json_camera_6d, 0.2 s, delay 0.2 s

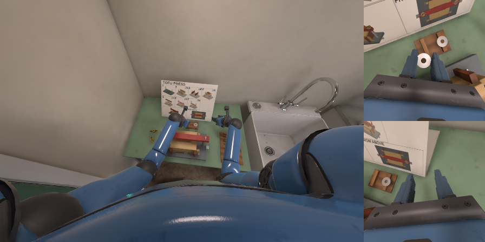R 259 -23 913, -21 -20 96, 95 -26 16, 44. L 35 8 921, 33 10 94, 78 54 -33, 30. Base. Camera 869, 0 -53 -85
{"right": {"position": [0.259, -0.023, 0.913], "rotation": [-0.215, -0.946, -0.241, 0.953, -0.257, 0.160], "gripper": 0.044}, "left": {"position": [0.035, 0.008, 0.921], "rotation": [0.535, -0.839, -0.100, 0.777, 0.535, -0.331], "gripper": 0.030}, "base": [0.000, 0.000, 0.000]}

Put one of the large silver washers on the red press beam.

{"right": {"position": [0.259, -0.023, 0.913], "rotation": [-0.215, -0.946, -0.241, 0.953, -0.257, 0.159], "gripper": 0.044}, "left": {"position": [-0.020, 0.014, 0.840], "rotation": [0.538, -0.837, -0.100, 0.775, 0.538, -0.333], "gripper": 0.000}, "base": [0.000, 0.000, 0.000]}
